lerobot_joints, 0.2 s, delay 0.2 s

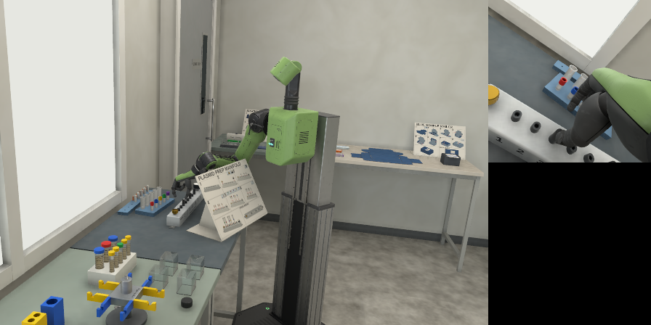R joints -13 38 130 -88 65, 403 -350 99, 12 -4 -99, 70 -71 11, 25, tips 15 18 125, 15 71 125, 6 43 74, -10 40 66. Torso joints 785. Base. Camera 1397 1396 803, -60 -76 -25, -79 61 6
{"j1.pos": -13.5, "j2.pos": 37.9, "j3.pos": 130.5, "j4.pos": -88.0, "j5.pos": 65.1, "grip.pos": 26, "thumb_x.pos": 14.5, "thumb_y.pos": 17.5, "thumb_z.pos": 125.5, "index_x.pos": 15.0, "index_y.pos": 71.2, "index_z.pos": 125.1, "middle_x.pos": 6.3, "middle_y.pos": 43.3, "middle_z.pos": 74.1, "ring_x.pos": -9.9, "ring_y.pos": 40.1, "ring_z.pos": 65.7, "t1.pos": 785.4, "forward.pos": 0.0, "left.pos": 0.0, "turn_left.pos": 0.0}

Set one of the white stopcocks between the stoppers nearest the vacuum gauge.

{"j1.pos": -11.5, "j2.pos": 44.3, "j3.pos": 128.0, "j4.pos": -92.9, "j5.pos": 77.4, "grip.pos": 22, "thumb_x.pos": 15.2, "thumb_y.pos": 22.0, "thumb_z.pos": 124.6, "index_x.pos": 14.9, "index_y.pos": 71.6, "index_z.pos": 125.1, "middle_x.pos": 6.2, "middle_y.pos": 43.7, "middle_z.pos": 73.6, "ring_x.pos": -10.0, "ring_y.pos": 40.6, "ring_z.pos": 65.4, "t1.pos": 785.9, "forward.pos": -0.1, "left.pos": 0.0, "turn_left.pos": 0.0}
